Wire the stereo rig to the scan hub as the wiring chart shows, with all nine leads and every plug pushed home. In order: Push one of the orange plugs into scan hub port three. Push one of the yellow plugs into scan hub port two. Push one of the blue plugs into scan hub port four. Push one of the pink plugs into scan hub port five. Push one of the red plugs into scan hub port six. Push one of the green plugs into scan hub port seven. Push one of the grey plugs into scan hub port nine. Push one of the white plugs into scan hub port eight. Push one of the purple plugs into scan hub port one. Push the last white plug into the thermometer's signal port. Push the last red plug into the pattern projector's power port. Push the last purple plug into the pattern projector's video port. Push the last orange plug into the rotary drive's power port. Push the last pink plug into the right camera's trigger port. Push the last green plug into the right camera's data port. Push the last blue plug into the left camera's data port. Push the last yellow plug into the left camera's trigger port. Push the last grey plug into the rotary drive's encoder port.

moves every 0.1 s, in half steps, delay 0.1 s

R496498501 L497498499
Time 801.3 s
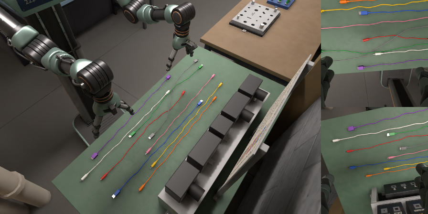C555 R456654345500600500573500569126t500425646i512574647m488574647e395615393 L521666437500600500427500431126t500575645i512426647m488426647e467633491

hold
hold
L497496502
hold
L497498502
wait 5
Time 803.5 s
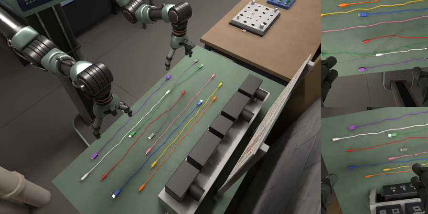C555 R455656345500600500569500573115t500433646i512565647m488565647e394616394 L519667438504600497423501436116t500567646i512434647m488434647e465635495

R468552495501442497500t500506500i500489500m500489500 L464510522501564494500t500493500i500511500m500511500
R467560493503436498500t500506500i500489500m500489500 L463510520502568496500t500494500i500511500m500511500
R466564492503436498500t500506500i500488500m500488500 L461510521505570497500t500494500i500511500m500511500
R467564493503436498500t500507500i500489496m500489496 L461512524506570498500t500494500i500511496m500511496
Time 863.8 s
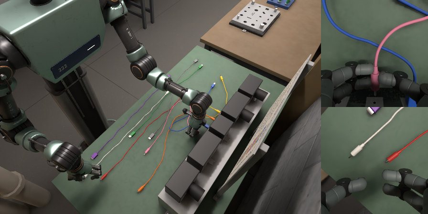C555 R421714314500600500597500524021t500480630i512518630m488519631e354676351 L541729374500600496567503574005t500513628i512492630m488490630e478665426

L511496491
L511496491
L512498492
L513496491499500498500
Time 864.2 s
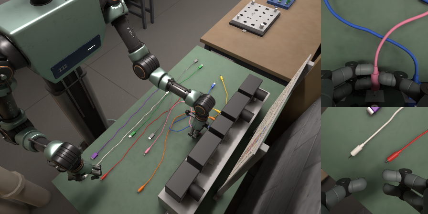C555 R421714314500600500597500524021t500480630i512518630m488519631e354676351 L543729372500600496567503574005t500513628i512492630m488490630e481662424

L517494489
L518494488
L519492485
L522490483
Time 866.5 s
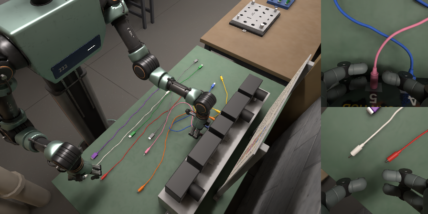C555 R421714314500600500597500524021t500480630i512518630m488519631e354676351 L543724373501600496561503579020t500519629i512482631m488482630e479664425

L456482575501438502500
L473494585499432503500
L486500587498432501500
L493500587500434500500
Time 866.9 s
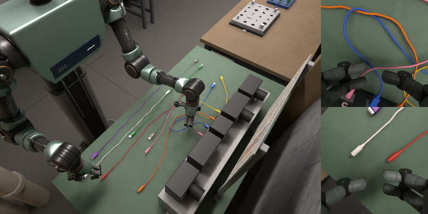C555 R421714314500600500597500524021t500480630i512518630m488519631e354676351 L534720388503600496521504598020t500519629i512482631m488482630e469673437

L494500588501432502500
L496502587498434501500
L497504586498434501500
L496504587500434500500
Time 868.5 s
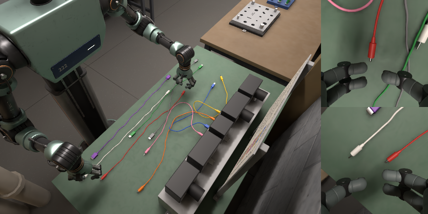C555 R421714314500600500597500524021t500480630i512518630m488519631e354676351 L531726448506600500409505541020t500519629i512482631m488482630e470661502

B497501492
B491503477
B486504464
B485504463
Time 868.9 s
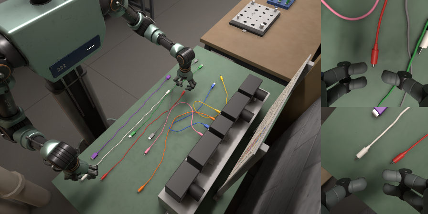C555 R415714315500600500598500519021t500480630i512518630m488519631e351676354 L532726444505600500411505546020t500519629i512482631m488482630e471661501

B490503475
hold
L505502497
hold
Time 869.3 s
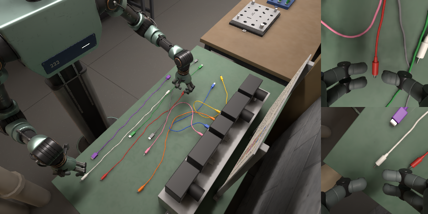C555 R405714318500600500599500513021t500480630i512518630m488519631e343676361 L529726439506600499414505551020t500519629i512482631m488482630e474661499

hold
hold
hold
hold
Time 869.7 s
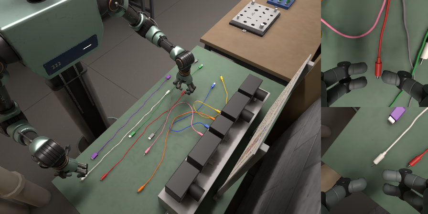C555 R406714317500600500599500513021t500480630i512518630m488519631e343676361 L530726439506600500414505551020t500519629i512482631m488482630e475661499

hold
hold
L497508502
L496518505
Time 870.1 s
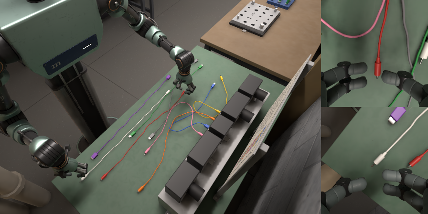C555 R406714317500600500599500513021t500480630i512518630m488519631e343676361 L530726439506600500414505551020t500519629i512482631m488482630e475661499

R497498502 L496532508
L496542505
L497536502
L498524501
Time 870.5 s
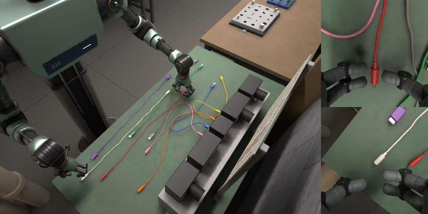C555 R406714317500600500599500513021t500480630i512518630m488519631e343676361 L530734440505600500414505551020t500519629i512482631m488482630e472664497

L498512501
hold
hold
L498502501500498500500t500501501i500501500
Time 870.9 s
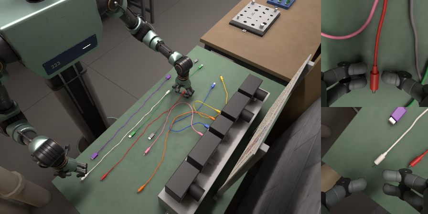C555 R406714317500600500599500513021t500480630i512518630m488519631e343676361 L530736440506600500414505551019t500518628i512482631m488482630e471665495

Lt500501502
hold
Lt500497501i500504500m500504500
Lt500496501i500505500m500505500
Li500505500m500505500
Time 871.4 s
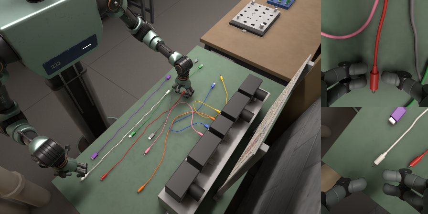C555 R406714317500600500599500513021t500480630i512518630m488519631e343676361 L530736440505600500414505550017t500518629i512484631m488483630e471665495

Lt500497501i500505500m500505500
Lt500498501i500505500m500505500
Lt500503501i500505500m500499500
Lt500499499i500501499m500502498
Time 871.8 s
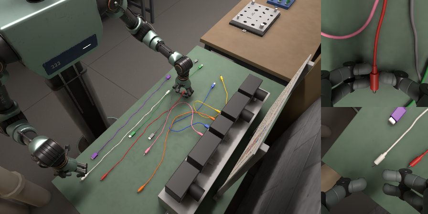C555 R406714317500600500599500513021t500480630i512518630m488519631e343676361 L530736440505600500414505550008t500514629i512489631m488488631e471665495

Lt500493496i500505497m500507496
Lt500488493i500508495m500511494
Lt500487492i500510494m500511494
Lt500487493i500511494m500512494
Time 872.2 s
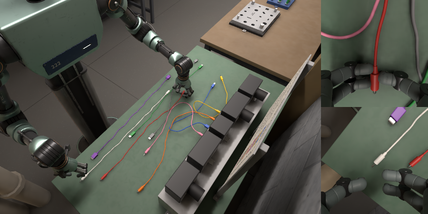C555 R406714317500600500599500513021t500480630i512518630m488519631e343676361 L530736440505600500414505550006t500513628i512491630m488489630e471665495

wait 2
Li500511494
hold
L498492501500502500500
L497478499500504500500
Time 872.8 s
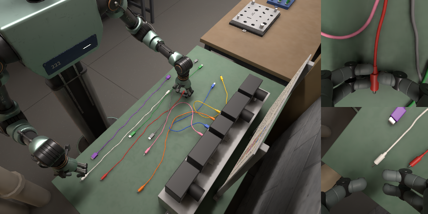C555 R406714317500600500599500513021t500480630i512518630m488519631e343676361 L530736440505600500414505550005t500512628i512491630m488489630e470665495

L497460485500514500500
L496444462500530500500
L496444436500546500500
L492460419502556499500
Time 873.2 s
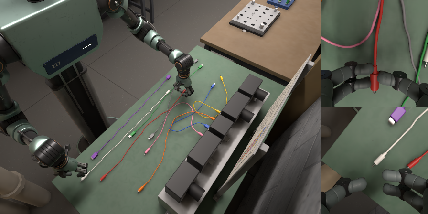C555 R406714318500600500599500513021t500480630i512518630m488519631e343676361 L529727434505600499423505564005t500512628i512491630m488489630e472664495

L491472410502562499500
L492478409503564501500
L493484413503564501500
L492486412500564500500
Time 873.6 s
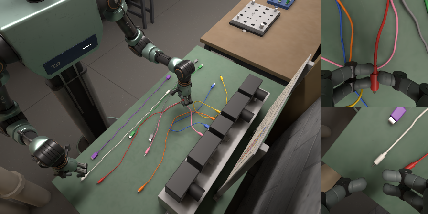C555 R406714317500600500599500513021t500480630i512518630m488519631e343676361 L528722415505600498461504592005t500512628i512491630m488489630e470673475

L493488413500564500500
L493490413502564499500
L493494413501562497500
L492496412501564497500
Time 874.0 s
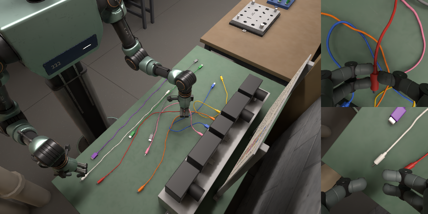C555 R406714317500600500599500513021t500480630i512518630m488519631e343676361 L526720395503600496508503600005t500512628i512491630m488489630e467676453

L493500411502564499500
L497504406500562500500
L507516409499554498500
L520534419499542498500
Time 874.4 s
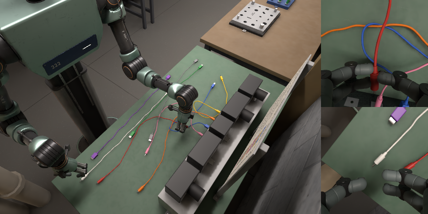C555 R406714317500600500599500513021t500480630i512518630m488519631e343676361 L526721375502600496553503585005t500512628i512491630m488489630e466673433

L527538439499526498500
L524532464499512498500
L514518488
L504506499
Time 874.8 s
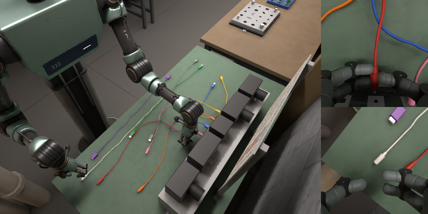C555 R406714317500600500599500513021t500480630i512518630m488519631e343676361 L531728363501600496566502575005t500512628i512491630m488489630e473666422

hold
hold
hold
L506496498
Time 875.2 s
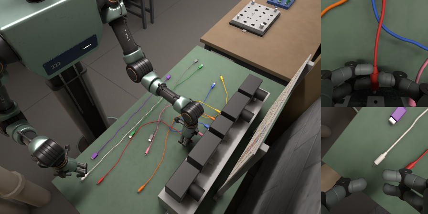C555 R406714317500600500599500513021t500480630i512518630m488519631e343676361 L531729363502600496566502575005t500512628i512491630m488489630e474665422

L513496494
L514496493499500503500
L514496493
L512498492
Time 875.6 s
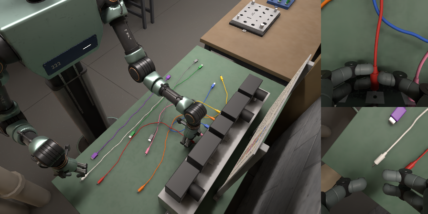C555 R406714317500600500599500513021t500480630i512518630m488519631e343676361 L534728361501600495566503575005t500512628i512491630m488489630e476663420

L510498493
L510496493
L512494492499500498500
L514494488
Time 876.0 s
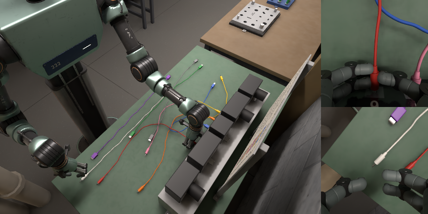C555 R406714317500600500599500513021t500480630i512518630m488519631e343676361 L535729360500600496566503575005t500512628i512491630m488489630e479660418

L516492487
L519490485
L522490483
L519492485t500487492i500512494m500513493
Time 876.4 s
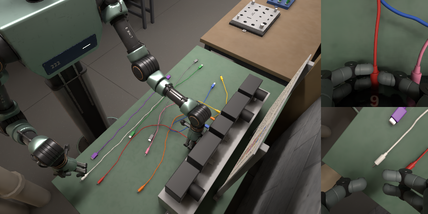C555 R406714318500600500599500513021t500480630i512518630m488519631e343676361 L537728358500600496566503575005t500512628i512491630m488489630e481658416

hold
L513492491
L507494496
L502496499
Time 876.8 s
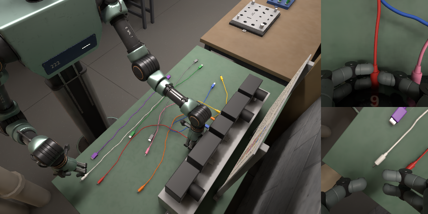C555 R406714318500600500599500513021t500480630i512518630m488519631e343676361 L537728358500600496566503575005t500512628i512491630m488490631e482657416

L500496500
L498498501
hold
hold
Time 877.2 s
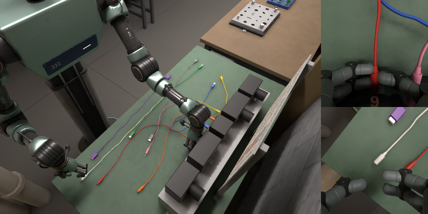C555 R406714317500600500599500513021t500480630i512518630m488519631e343676361 L537729358501600495566503575005t500512628i512491630m488490630e480659417

Lt500488493i500510494m500511494
L498496501t500495497i500503497m500504497
Lt500503501i500494500m500496500
L497494502t500506501i500492500m500493500
L493484507t500507502i500491501m500493500
L484476513500498500500t500505501i500495501
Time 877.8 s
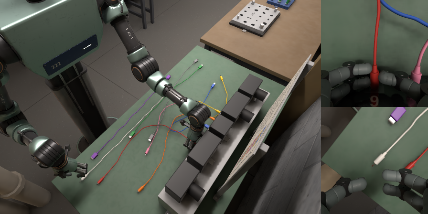C555 R406714317500600500599500513021t500480630i512518630m488519631e343676361 L537728359501600495566503575011t500515629i512487630m488486631e480660417

L465468531500492500500t500502500i500498500m500498500
L447462550500488500500
L461472579500480500500t500499500m500501500
L489484606501468502500
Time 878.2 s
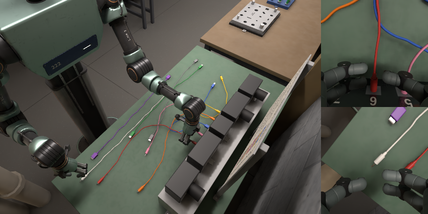C555 R406714317500600500599500513021t500480630i512518630m488519631e343676361 L530722365502600495562503578020t500519629i512482631m488482631e472667423

L517496616501460502500
L536502615499456503500
L543504615499452503500
L543502611501452502500
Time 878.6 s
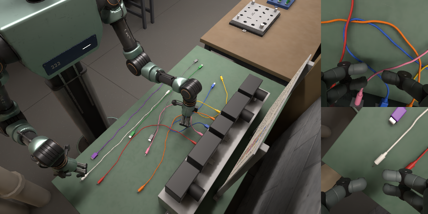C555 R406714317500600500599500513021t500480630i512518630m488519631e343676361 L532720388502600495537504593019t500518630i512482630m488483631e472673444

L542500614500452500500
L541500612498452501500
L543502615498450501500
L544502613500452500500
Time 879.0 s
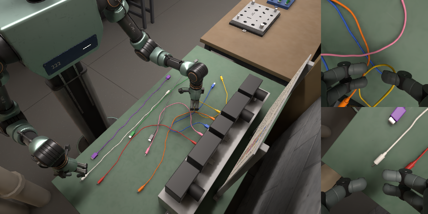C555 R406714317500600500599500513021t500480630i512518630m488519631e343676361 L542721413503600496501504600019t500518630i512482630m488483631e480670467

L542502614500452500500
L540502610498452501500
L543502611499452498500
L544502613499454498500
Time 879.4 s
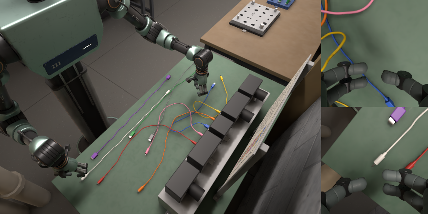C555 R406714317500600500599500513021t500480630i512518630m488519631e343676361 L552722437504600497465505594019t500518630i512482630m488483631e487660489

L541504612500462500500
L542506614500470500500
L538510604500482500500
L536512596500490500500
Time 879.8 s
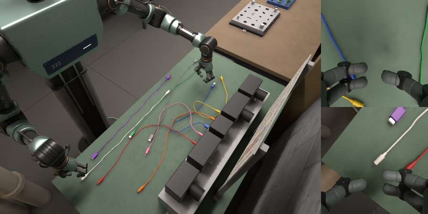C555 R406714318500600500599500513021t500480630i512518630m488519631e343676361 L562723462505600498439505579019t500518630i512482630m488483631e492647502

L527510573
L517506547501498497500
L507502522
hold
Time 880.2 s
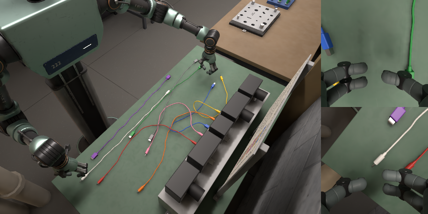C555 R406714318500600500599500513021t500480630i512518630m488519631e343676361 L569726478505600497435505576019t500518630i512482630m488483631e494642504

hold
hold
hold
hold
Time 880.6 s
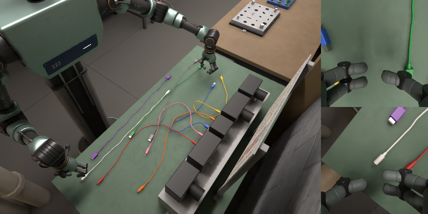C555 R406714317500600500599500513021t500480630i512518630m488519631e343676361 L569726479506600498435505576019t500518630i512482630m488483631e494642504

L494496499
hold
hold
hold
B498500503
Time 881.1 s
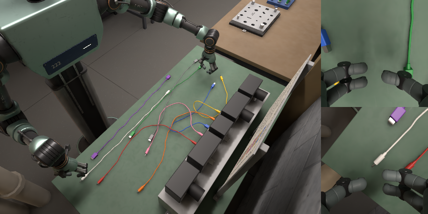C555 R406714318500600500599500513021t500480630i512518630m488519631e343676361 L568726479506600498435505576019t500518630i512482630m488483631e493642504

B490500511
B481499520
B481499521
hold
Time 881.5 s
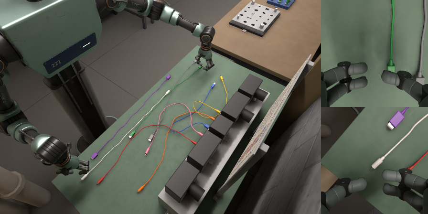C555 R407714321500600500599500517021t500480630i512518630m488519631e342676362 L562726489505600498432505573019t500518630i512482630m488483631e488642510

hold
L509502489501500502500
hold
hold
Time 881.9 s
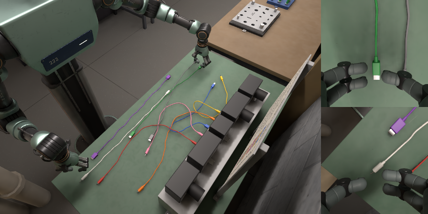C555 R407714322500600500598500518021t500480630i512518630m488519631e341676363 L561726492505600498431505573019t500518630i512482630m488483631e484642514

hold
hold
L496496501
hold
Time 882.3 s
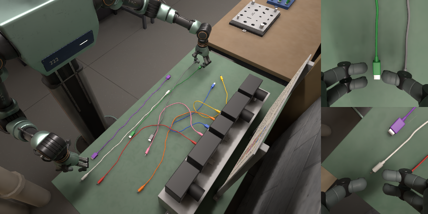C555 R406714323500600500598500518021t500480630i512518630m488519631e341676363 L560726493506600498432505573019t500518630i512482630m488483631e484642514

hold
L498506501500496500500t500502500i500498500m500498500
L497516502500492500500
L497530502500490500500
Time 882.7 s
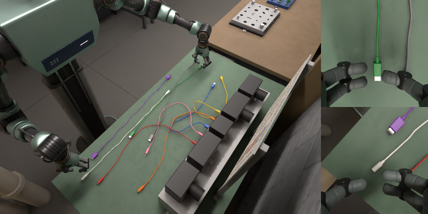C555 R407714322500600500598500518021t500480630i512518630m488519631e342676363 L561727492505600498430505571021t500519630i512481631m488482631e484643513

L498542501500490500500
L498538501
L497526499
L497510499
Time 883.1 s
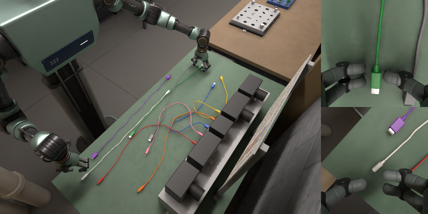C555 R407714322500600500598500518021t500480630i512518630m488519631e341676363 L561736493505600498426505567023t500520630i512480631m488481631e484648507

hold
L497502499
Lt500501501
Lt500496501i500504500m500504500
Li500505500m500505500
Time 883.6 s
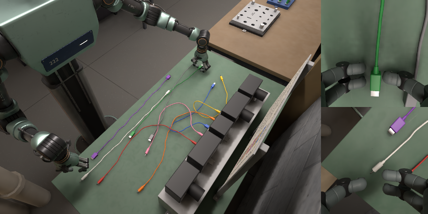C555 R407714322500600500598500518021t500480630i512518630m488519631e341676363 L561736493505600499426505568022t500520628i512480630m488481631e484649506

Lm500505500
Lt500498501i500505500m500505500
Lt500498501i500505500m500505500
Lt500503501i500505500m500500499
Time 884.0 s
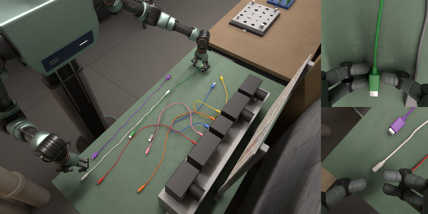C555 R407714322500600500598500518021t500480630i512518630m488519631e342676363 L561736493505600499426505568013t500516629i512486630m488486631e484649506

Li500505500m500499499
Li500505500
Lt500500501i500499500
Lt500493498i500503498m500505498
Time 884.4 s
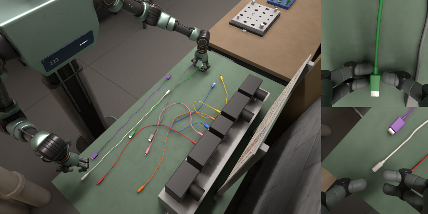C555 R407714322500600500598500518021t500480630i512518630m488519631e342676363 L561736492505600499426505568012t500517628i512491630m488486630e484649506

Lt500487494i500508495m500510495
Lt500484490i500513492m500514492
Lt500485491i500513493m500514493
Lt500485491i500513493
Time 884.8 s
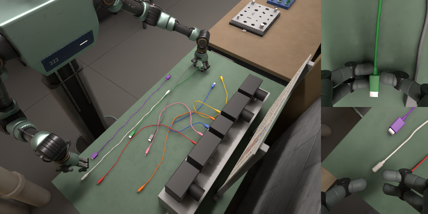C555 R407714322500600500598500518021t500480630i512518630m488519631e341676363 L561736493505600499426505568008t500514628i512491629m488487629e484649506

Lm500514493
Lt500484491i500513493
Lt500484490
L497498499
L497486499
L496470493500504500500
L486450468500514500500i500514492m500515492
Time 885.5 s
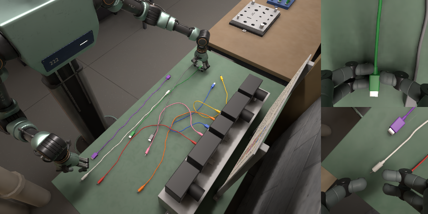C555 R407714322500600500598500518021t500480630i512518630m488519631e342676363 L561735492505600499426505567007t500514628i512492630m488488630e484649507

L475442437500524500500
L466458410500538500500
L461476391501548502500
L460486382501552502500
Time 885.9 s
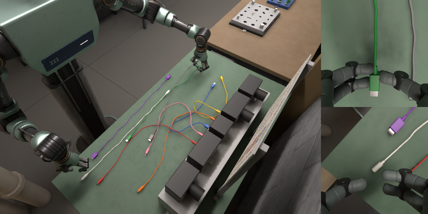C555 R407714323500600500598500518021t500480630i512518630m488519631e341676363 L556726480505600498440505580007t500514629i512492630m488488630e483646512

L461488384501552502500
L459488385501554502500
L459488385500554500500
L460490382500554500500
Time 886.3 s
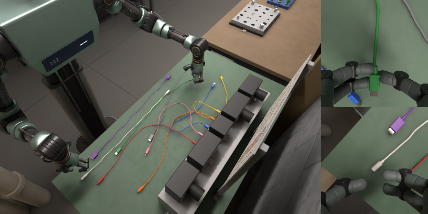C555 R407714322500600500598500518021t500480630i512518630m488519631e342676363 L548723455503600498476503597007t500514629i512492630m488488630e480658500

L461490387501552502500
L458488384501550502500
L459488381500546500500
L461490391500534500500
